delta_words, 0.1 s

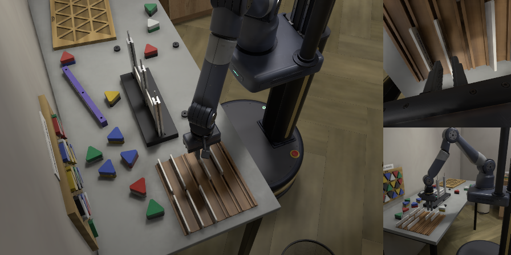R 24 1101 665, 1 100 0, -92 1 -39, 19. Base. Camera 1167, -1 82 57, 100 1 0

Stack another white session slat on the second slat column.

R down 13 tipaway 0 B500500500
